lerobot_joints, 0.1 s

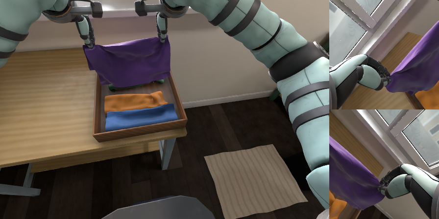R joints 90 45 -44 98 95 -122 101, 606 -97 241, 0 0 -100, 100 0 0, 0, tips 13 36 103, 17 47 104, 3 46 104. L joints 84 40 -34 98 95 -133 102, 604 108 240, 0 0 -100, -100 0 0, 0, tips 13 -35 102, 18 -47 104, 4 -47 104. Torso joints 155. Base. Camera 199 -16 493, 53 -14 -84, -18 -98 5
{"right_j1.pos": 90.0, "right_j2.pos": 44.6, "right_j3.pos": -44.0, "right_j4.pos": 97.6, "right_j5.pos": 94.9, "right_j6.pos": -121.7, "right_j7.pos": 101.2, "right_grip.pos": 0, "right_thumb_x.pos": 13.2, "right_thumb_y.pos": 36.3, "right_thumb_z.pos": 102.6, "right_index_x.pos": 17.1, "right_index_y.pos": 47.2, "right_index_z.pos": 104.2, "right_middle_x.pos": 3.2, "right_middle_y.pos": 46.3, "right_middle_z.pos": 103.8, "left_j1.pos": 83.9, "left_j2.pos": 39.8, "left_j3.pos": -33.5, "left_j4.pos": 98.2, "left_j5.pos": 94.6, "left_j6.pos": -132.6, "left_j7.pos": 102.0, "left_grip.pos": 0, "left_thumb_x.pos": 13.2, "left_thumb_y.pos": -35.0, "left_thumb_z.pos": 102.2, "left_index_x.pos": 17.7, "left_index_y.pos": -46.7, "left_index_z.pos": 103.7, "left_middle_x.pos": 3.6, "left_middle_y.pos": -47.4, "left_middle_z.pos": 104.1, "t1.pos": 155.3, "forward.pos": 0.0, "left.pos": 0.0, "turn_left.pos": 0.0}

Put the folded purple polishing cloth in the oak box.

{"right_j1.pos": 87.0, "right_j2.pos": 43.7, "right_j3.pos": -44.1, "right_j4.pos": 96.4, "right_j5.pos": 90.5, "right_j6.pos": -118.6, "right_j7.pos": 98.6, "right_grip.pos": 0, "right_thumb_x.pos": 13.6, "right_thumb_y.pos": 41.9, "right_thumb_z.pos": 100.4, "right_index_x.pos": 17.6, "right_index_y.pos": 42.6, "right_index_z.pos": 102.7, "right_middle_x.pos": 3.3, "right_middle_y.pos": 45.5, "right_middle_z.pos": 104.1, "left_j1.pos": 81.1, "left_j2.pos": 37.7, "left_j3.pos": -33.5, "left_j4.pos": 96.7, "left_j5.pos": 88.2, "left_j6.pos": -128.4, "left_j7.pos": 97.8, "left_grip.pos": 0, "left_thumb_x.pos": 13.4, "left_thumb_y.pos": -39.6, "left_thumb_z.pos": 100.9, "left_index_x.pos": 17.4, "left_index_y.pos": -42.9, "left_index_z.pos": 102.4, "left_middle_x.pos": 3.7, "left_middle_y.pos": -46.6, "left_middle_z.pos": 103.8, "t1.pos": 155.2, "forward.pos": 0.0, "left.pos": 0.0, "turn_left.pos": 0.0}
